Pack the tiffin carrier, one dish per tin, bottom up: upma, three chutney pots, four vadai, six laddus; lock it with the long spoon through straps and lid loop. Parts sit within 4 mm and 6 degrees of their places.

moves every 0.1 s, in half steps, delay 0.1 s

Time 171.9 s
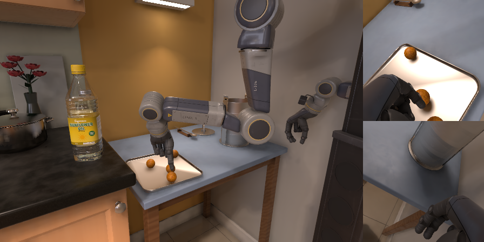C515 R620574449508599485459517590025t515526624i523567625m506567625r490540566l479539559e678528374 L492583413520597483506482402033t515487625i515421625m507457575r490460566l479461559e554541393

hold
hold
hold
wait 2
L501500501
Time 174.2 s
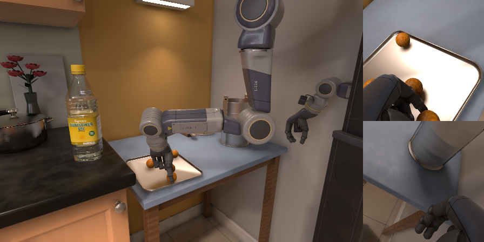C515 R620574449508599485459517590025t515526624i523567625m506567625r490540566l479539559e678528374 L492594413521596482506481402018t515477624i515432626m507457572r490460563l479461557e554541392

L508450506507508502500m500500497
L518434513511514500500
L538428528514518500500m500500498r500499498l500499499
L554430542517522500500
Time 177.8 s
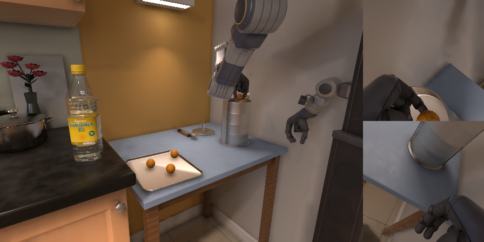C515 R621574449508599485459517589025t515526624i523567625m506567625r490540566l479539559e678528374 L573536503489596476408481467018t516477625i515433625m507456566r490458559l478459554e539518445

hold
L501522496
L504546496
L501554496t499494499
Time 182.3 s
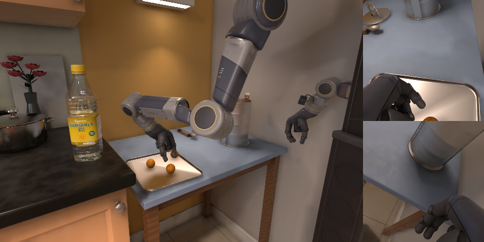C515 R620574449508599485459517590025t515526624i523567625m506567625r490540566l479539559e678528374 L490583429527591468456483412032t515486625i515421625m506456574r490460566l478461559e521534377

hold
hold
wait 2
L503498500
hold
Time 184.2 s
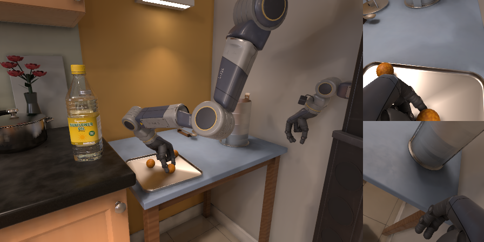C515 R620574449508599485459517590025t515526624i523567625m506567625r490540566l479539559e678528374 L490594429527591469456483412018t515476625i515430626m506456574r490460565l478461559e522535379

L501496499i500507499m500500497r500500497l501500497
L501484499m500500497r500500497l500500498
L503470500m500500497l500500498
L507452507499500501500i501507499m500500497r500499498l500499498
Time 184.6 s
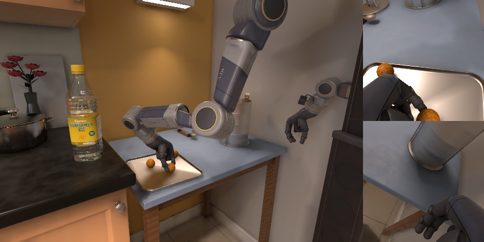C515 R620574449508599485459517590025t515526624i523567625m506567625r490540566l479539559e678528374 L490593429527591469456483412017t515475624i515431626m506456570r490460562l479461556e522535379

L512434519e496498496
L523422536r500499499e490498501
L533420552e487498510
L540424562500498500500e484496518
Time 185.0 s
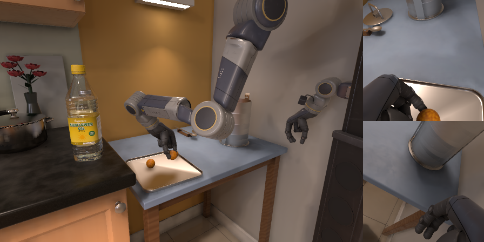C515 R620574449508599485459517590025t515526624i523567625m506567625r490540566l479539559e678528374 L492580434526591469456482412016t515475624i515432626m506456567r490459560l479460554e521535378

L543428567499494501500
L550434569499494499500
L554438567499494499500
L560440565500494500500
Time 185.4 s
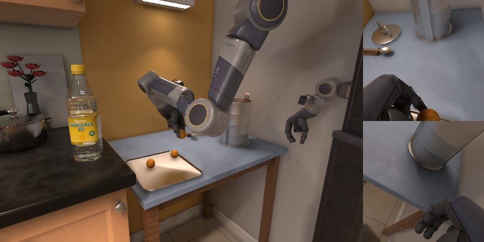C515 R620574449508599485459517590025t515526624i523567625m506567625r490540566l479539559e678528374 L502564448526591468459481411016t515475624i515432626m506456567r490459560l479460554e518534383

L565440562500494500500
L570442558500494500500
L573444555501494499500
L575446555501494499500e479486539
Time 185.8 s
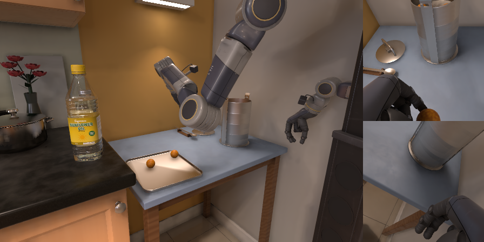C515 R620574449508599485459517590025t515526624i523567625m506567625r490540566l479539559e678528374 L515551462527591469463480409016t515475624i515432626m506456567r490459560l479460554e514532391

L575448552500494500500e475484543
L578450550500494500500e481484549
L583450548501492499500e486482555
L583450548501492499500
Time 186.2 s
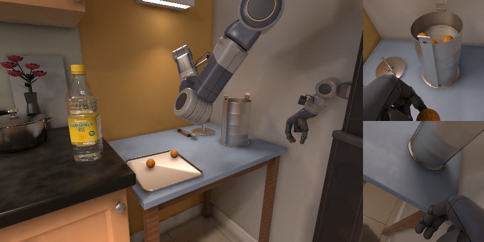C515 R620574449508599485459517590025t515526624i523567625m506567625r490540566l479539559e678528374 L532540474528591470466480408016t515475624i515432626m506456567r490459560l479460554e509529401

L583452548501494499500
L584454550501494499500
L584458550500494500500
L584464552501494499500
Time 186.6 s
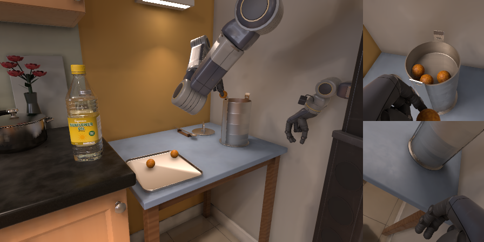C515 R620574449508599485459517590025t515526624i523567625m506567625r490540566l479539559e678528374 L550529486530591472471481406016t515475624i515432626m506456567r490459560l479460554e507523416

L585472554503494500500
L585486557503496500500e521468568
L582504557
L570530552
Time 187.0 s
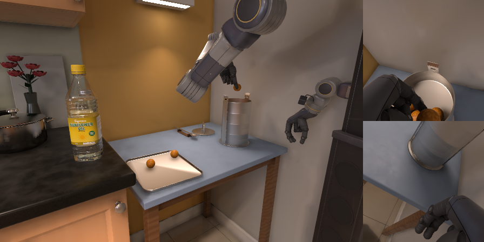C515 R621574449508599485459517590025t515526624i523567625m506567625r490540566l479539559e678528374 L569524498531591473474481405016t515475624i515432626m506456567r490459560l479460554e511516433

L556550543
L533554526
L513548510
L501528501
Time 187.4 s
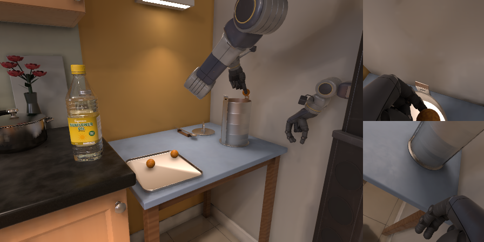C515 R621574449508599485459517589025t515526624i523567625m506567625r490540566l479539559e678528374 L582532508531591473474481405016t515475624i515432626m506456567r490459560l479460554e518515439

hold
L499500499503498500500
hold
hold
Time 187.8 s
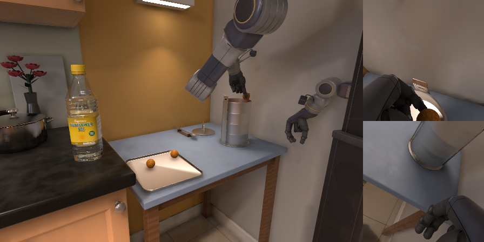C515 R621574449508599485459517590025t515526624i523567625m506567625r490540566l479539559e678528374 L582536508531591475475482405016t515475624i515432626m506456567r490459560l479460554e519517437

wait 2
L499498496
hold
L499500496
hold
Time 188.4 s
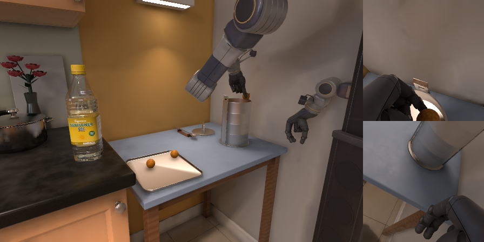C515 R621574449508599485459517590025t515526624i523567625m506567625r490540566l479539559e678528374 L582536508531592475475483405016t515475624i515432626m506456567r490459560l479460554e519517437

L500498497
hold
L501510499500502500500
L501534499499502499500
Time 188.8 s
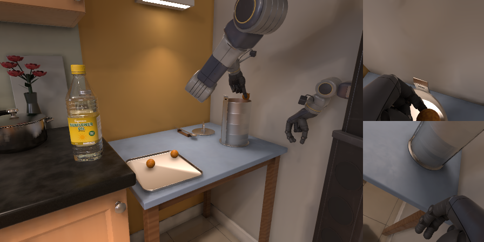C515 R621574449508599485459517590025t515526624i523567625m506567625r490540566l479539559e678528374 L582536508531592475475483405016t515475624i515432626m506456567r490459560l479460554e519518437

L501550496
L500554497501500499500e502518479
L500546497
L500530497
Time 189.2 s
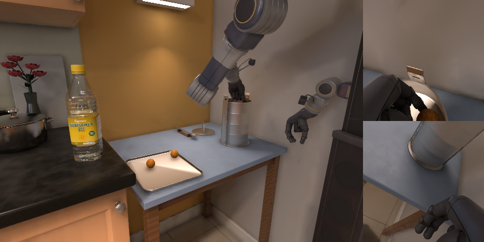C515 R621574449508599485459517589025t515526624i523567625m506567625r490540566l479539559e678528374 L582547508532591474474483405016t515475624i515432626m506456567r490459560l479460554e520521433

L500516497
L500506500
hold
hold
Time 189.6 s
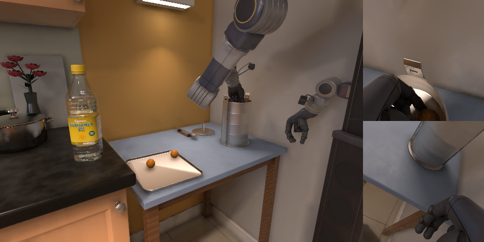C515 R621574449508599485459517590025t515526624i523567625m506567625r490540566l479539559e678528374 L582551508532591475474483405016t515475624i515432626m506456567r490459560l479460554e520523432

hold
Lt500496499i500504499
L500498497500502500500t500499500i500501500
Lt500502500i500498500
L501494499t500503500i500497500
L501474499t500504500i500496500
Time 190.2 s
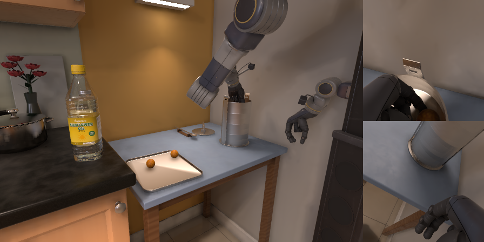C515 R621574449508599485459517590025t515526624i523567625m506567625r490540566l479539559e678528374 L582550508532591474473483405019t515477625i515430626m506456567r490459560l479460554e520522432

L500450497t500507500i500492500m500500502r500500502l500500501
L496432496501498499500t500508500i500492500m500500504r500501503l500501502
L490424490506498497500t500506500m500500505r500501505l500501504
L468424478509496497500m500500505r500501503l501501503
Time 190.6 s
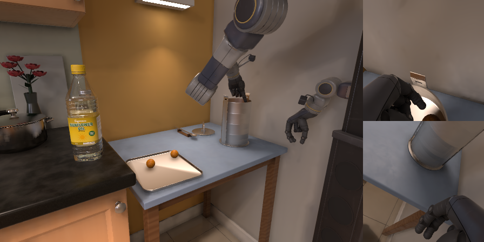C515 R621574449508599485459517589025t515526624i523567625m506567625r490540566l479539559e678528374 L581539508533591476474484405030t515484625i515422626m506456570r490459562l478460556e519520435

L443430466510494496500r500500502l501501502e464498471
L422448453511494497500m500500502r500500502l500500502
L409470443511494497500
L404492440511496495500
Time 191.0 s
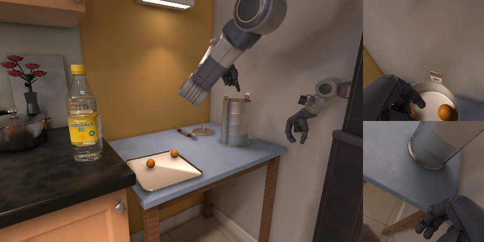C515 R621574449507599485459517589025t515526624i523567625m506567625r490540566l479539559e678528374 L568526500536592485478493403033t515486625i515420626m506456574r490460565l479461559e512520428

L404508440510496496500
L405520442510494496500e513540404
L408532442510494496500e527540407
L412542446509496497500
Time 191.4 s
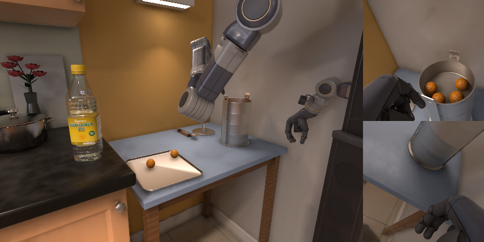C515 R621574449508599485459517589025t515526624i523567625m506567625r490540566l479539559e678528374 L546528488540592495483502402033t515486625i515420626m506456574r490460566l478461560e512529408

L413550450510496499500
L415558455509496497500
L416564456507496499500
L419568459507496499500
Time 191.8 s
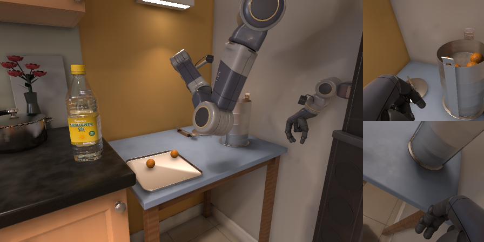C515 R620574449508599485459517590025t515526624i523567625m506567625r490540566l479539559e678528374 L527540478542591503486510401033t515486625i515420626m506456574r490460566l478461560e524537392

L423570460507496499500
L423572463507498499500
L424576465504498499500
L428578466504496499500e492496489
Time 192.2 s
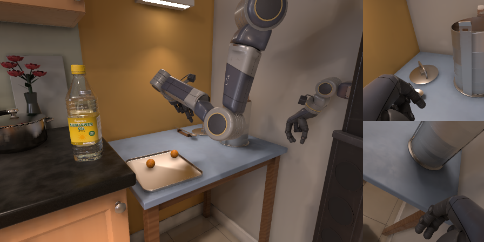C515 R621574449508599485459517590025t515526624i523567625m506567625r490540566l479539559e678528374 L510556470544589509489515402033t515486625i515420626m506456574r490460566l478461560e532539388

L433582468506496500500
L438586471506498500500
L448586475504498499500
L468572484503498500500
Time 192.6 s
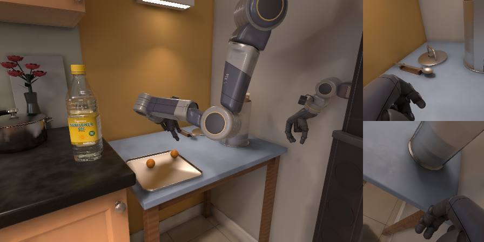C515 R620574449508599485459517590025t515526624i523567625m506567625r490540566l479539559e678528374 L495575464545588514492519402033t515486625i515420626m506456574r490460566l478461560e529538386

L486552491503498500500
L497528497
L501508499
hold
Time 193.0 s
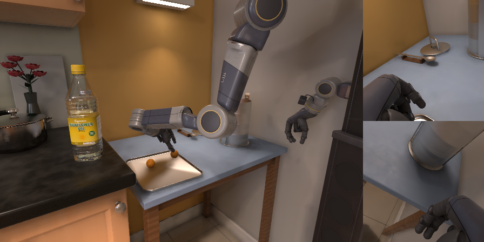C515 R620574449508599485459517590025t515526624i523567625m506567625r490540566l479539559e678528374 L492585462546588515493521402033t515486625i515420626m506456574r490460566l478461560e526537387

hold
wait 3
L503498500
hold
hold
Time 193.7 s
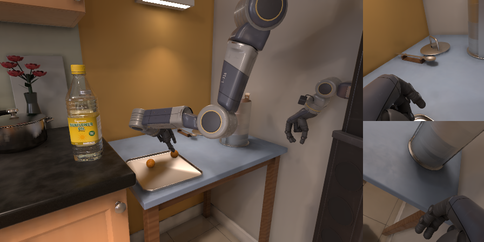C515 R620574449508599485459517590025t515526624i523567625m506567625r490540566l479539559e678528374 L492584463545588515493521402033t515486625i515420626m506456574r490460566l478461560e526537387

hold
L503524497t500495500i500505500
L503548497500498500500
L501548499t500495500i500506500
L501534499t500495500i500506500
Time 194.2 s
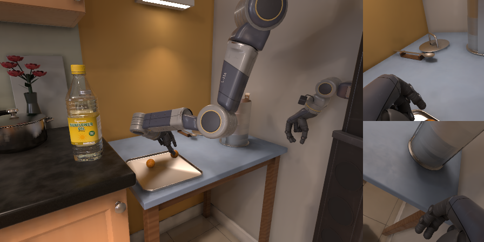C515 R620574449508599485459517590025t515526624i523567625m506567625r490540566l479539559e678528374 L492590462545588516493521402028t515483625i515424626m506456574r490460566l478461560e526537387

L501516499t500495500i500507500
Li500507500
L501500499t500495500i500507500
Lt500499499i500503499
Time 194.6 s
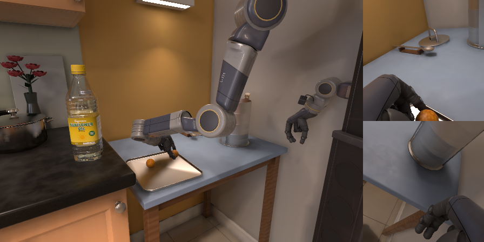C515 R620574449508599485459517590025t515526624i523567625m506567625r490540566l479539559e678528374 L492594462545588516494521402020t515478625i515430626m506456574r490460566l478461560e525537388

Lt500494499i501507498m500500499r500500499l501500499
Lm500500497r500500497l501500497
Lt500493499
L501498499m500500497r500500497
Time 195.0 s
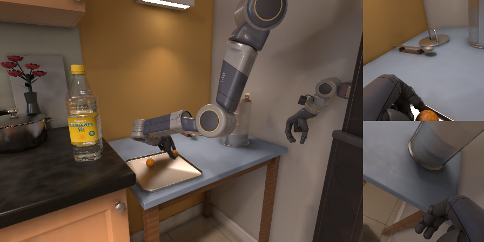C515 R620574449508599485459517590025t515526624i523567625m506567625r490540566l479539559e678528374 L492594462545588516494521402018t516478624i515432625m506456573r490460565l479461559e525537388

L501486499m500500497r500500497l500500498
L501470501t500495499m500500497l500500498
L507450507499500501500i500505499m500500497r500499498l500499498e503500492
L512434516496500501500m500500499
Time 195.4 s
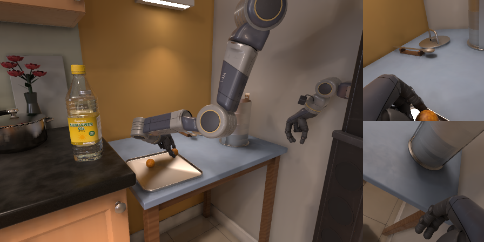C515 R620574449508599485459517590025t515526624i523567625m506567625r490540566l479539559e678528374 L492592463545588516494521402018t515477624i515432625m506456569r490460561l479461556e526537388

L521422530496488501500
L530416543494476500500
L537416550494470500500
L541418557496468499500
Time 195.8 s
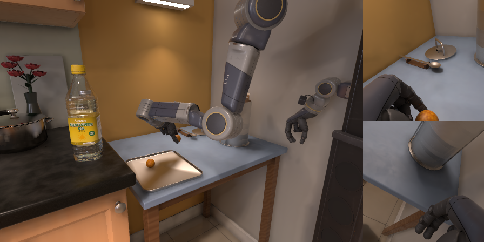C515 R620574449508599485459517590025t515526624i523567625m506567625r490540566l479539559e678528374 L496576469543589516502517401018t515477624i515432625m506456568r490459560l479460555e531539387

L543422559496468499500
L546424559497468500500
L550428558499466499500
L554432559499466499500
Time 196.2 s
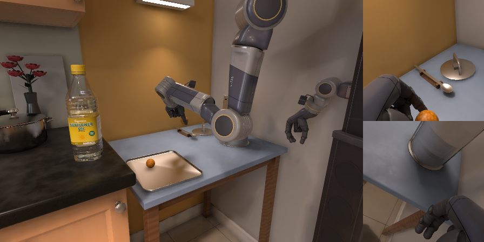C515 R621574449508599485459517590025t515526624i523567625m506567625r490540566l479539559e678528374 L505559482538590523526513404018t515477624i515432625m506456568r490459560l479460555e537540389

L560436559499466499500
L564440558499466499500
L568444556499464499500e461492532
L574448557500464500500e454488547
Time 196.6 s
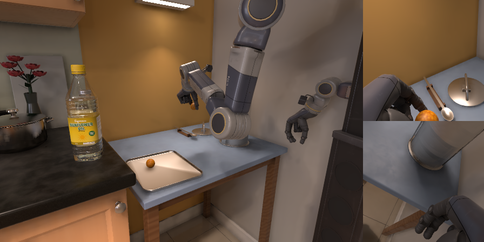C515 R621574449508599485459517590025t515526624i523567625m506567625r490540566l479539559e678528374 L518545496532590530549512414018t515477624i515432625m506456568r490459560l479460555e535540392

L577452554503464500500e456482564
L581456552503462500500
L584460550504462501500i501506499
L588462545504464501500t500494499m500500499
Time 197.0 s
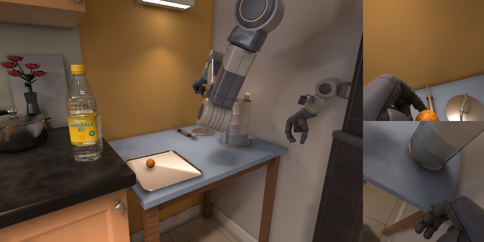C515 R620574449508599485459517590025t515526624i523567625m506567625r490540566l479539559e678528374 L534534508522590538571512430018t515477624i515432625m506456568r490459560l479460555e525536406

L591468540503464503500r499499499l500500499
L596474536503464503500e536452615
L600484529504464504500e556452604
L600494523504464504500e575454586
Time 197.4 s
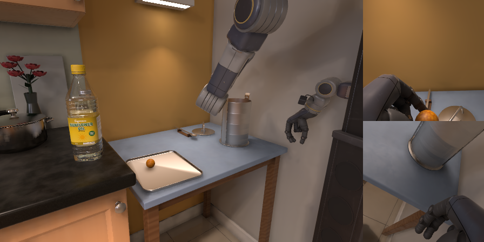C515 R621574449508599485459517590025t515526624i523567625m506567625r490540566l479539559e678528374 L553528518508589544587516453018t515477624i515432626m507456567r490458560l478460554e529527431

L586516517503468503500
L565534513501474504500
L537542506501480504500
L516540502501484501500
